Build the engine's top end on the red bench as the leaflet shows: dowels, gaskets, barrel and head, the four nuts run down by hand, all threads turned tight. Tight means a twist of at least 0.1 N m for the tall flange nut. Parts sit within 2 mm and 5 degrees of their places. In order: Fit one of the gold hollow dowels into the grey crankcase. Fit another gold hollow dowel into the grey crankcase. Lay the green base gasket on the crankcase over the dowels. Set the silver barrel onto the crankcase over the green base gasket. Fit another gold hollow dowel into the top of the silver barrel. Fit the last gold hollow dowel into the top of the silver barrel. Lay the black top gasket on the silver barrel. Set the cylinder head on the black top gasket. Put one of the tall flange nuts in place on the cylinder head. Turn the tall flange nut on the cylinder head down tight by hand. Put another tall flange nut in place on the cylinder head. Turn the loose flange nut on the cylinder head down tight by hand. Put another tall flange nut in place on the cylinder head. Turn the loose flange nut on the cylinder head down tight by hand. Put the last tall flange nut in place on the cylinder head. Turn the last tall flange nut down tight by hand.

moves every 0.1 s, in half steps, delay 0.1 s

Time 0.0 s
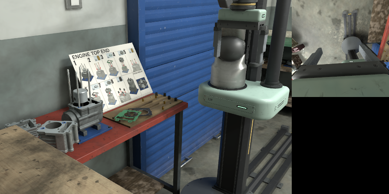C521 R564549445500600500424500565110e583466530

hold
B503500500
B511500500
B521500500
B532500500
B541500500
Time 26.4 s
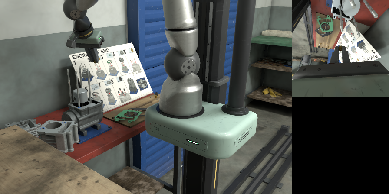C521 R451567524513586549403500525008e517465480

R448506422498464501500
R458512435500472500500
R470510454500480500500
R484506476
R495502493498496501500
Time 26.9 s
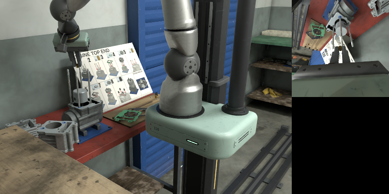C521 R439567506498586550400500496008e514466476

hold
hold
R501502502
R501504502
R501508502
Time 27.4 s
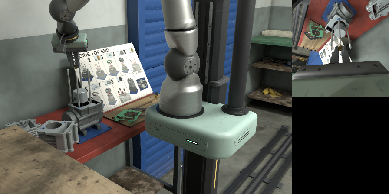C521 R438568505497587550400500494008e514466476

R500512500
R500514500
R500520500
R500536500
R500554500
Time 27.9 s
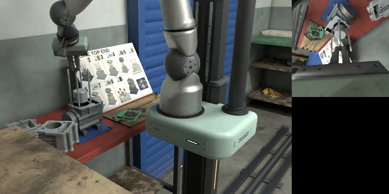C521 R438571505497587550400500494008e512466475

R500564500
R500570500
R500570500500500500500
R502570499
R500570500
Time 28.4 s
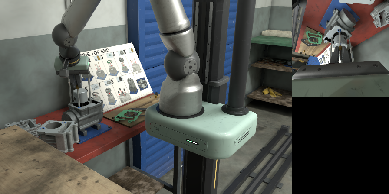C521 R438589505498587550400500495008e499470470

R500566500
R500554500
R502538499
R502522499
R500512500500500500510
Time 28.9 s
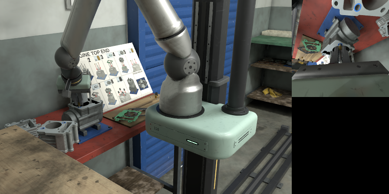C521 R438605505497587550400500495008e486477464

R500506500500500500508
hold
hold
hold
hold
R501490491
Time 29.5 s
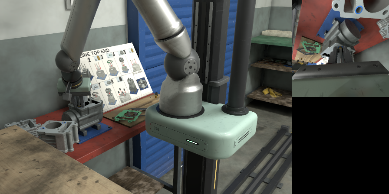C521 R438607505497587550400500494016e485478463

R502480480
R505470470500504500500
R509466466500508500540
R518470466500516500540
R527476471500526500540
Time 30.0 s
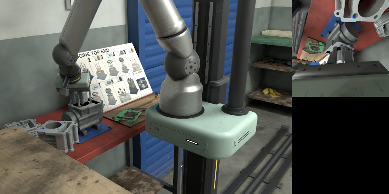C521 R440600498499587550400500499034e491475464

R532482478500532500540
R535486481499536498540
R537486480497536499512
R536486478498536501500
R537486480500538500500
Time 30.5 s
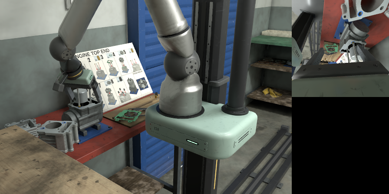C521 R448595492513587547404500527099e495473464

R535488481500538500500
R534490488500538500500
R535492496499538498500
R531494507499536498500
R530496515498536501500
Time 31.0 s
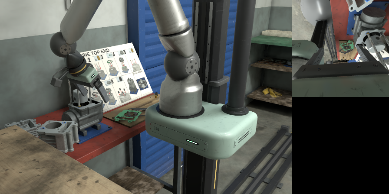C521 R458592488530587538422500562099e498471466

R529498523498538501500
R529500527500538500500
R527500528500536500500
R527500528500536500500
R528500530500538500500
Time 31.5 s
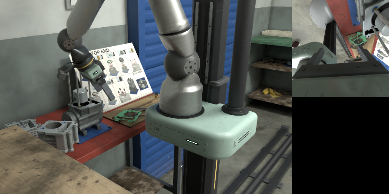C521 R466592495541588525449500586099e499470470

R527500528500538500500
R527500528501536502500
R527500528501536502500
R524500527500536500500
R524500527500538500500
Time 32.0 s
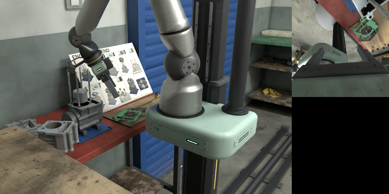C521 R474592502547588509482499598099e500470474

R525500529500536500500
R527500528500536500500
R522502527500536500500
R520506526500538500500
R515510526501538502500
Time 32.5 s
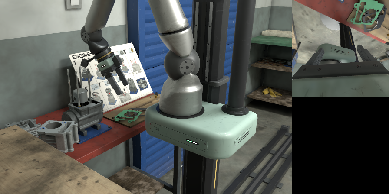C521 R481592510546588492518500598099e499470479

R512514528501536502500
R507518527500536500500
R503522529500536500500
R503524529501536502500
R503524529501538502500
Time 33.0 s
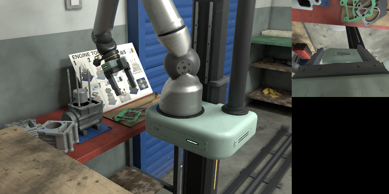C521 R483597517540589476551500586099e491473484

R501524528500538500500
R501526528500536500500
R501526528501536502500
R502524530501536502500
R502524530502536499500
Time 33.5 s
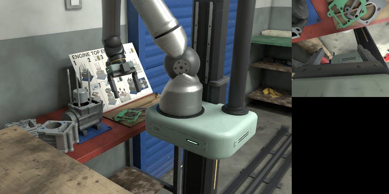C521 R484604525528589464578500562099e482479493

R502524530502538499500
R502524530501538502500
R502524530501536502500
R500524530500536500500
R500524530502536499500
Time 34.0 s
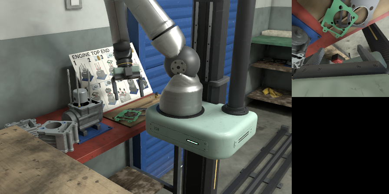C521 R484611534514589457595500531099e477485504

R501526532502538499500
R502524530500538500500
R500524530501536502500
R501524532503536501500
R501524534502538499500
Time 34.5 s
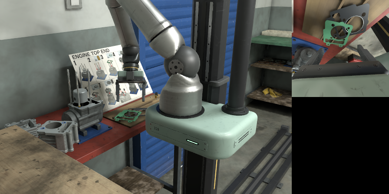C521 R484617542498589455600500495099e474492515

R502524532500536500500
R501520523500528500500
R499514518502520499500
R499506509502510499500
R502502504501504502500
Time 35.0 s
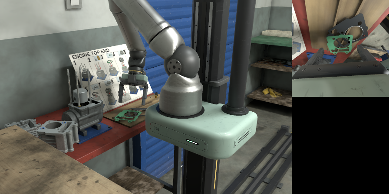C521 R485623549487590458595499469099e474497523

hold
hold
hold
hold
R500508500
R499520498
